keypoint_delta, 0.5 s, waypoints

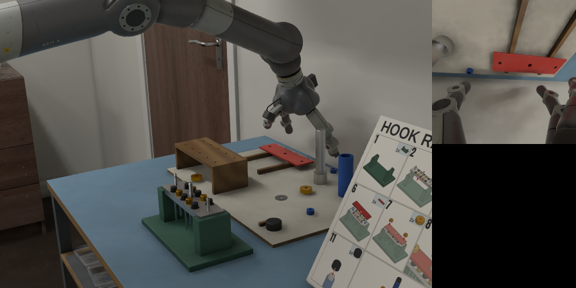R 209 460 1451, 28 90 33, -56 -12 82, 140, tips 0 -82 176, 30 124 157, 0 80 178, -30 124 157. Base. Camera 540, -2 31 95, 100 5 0

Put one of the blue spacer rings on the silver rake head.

R499514498504501497498500504t500499500i500500500m500501500r500499500
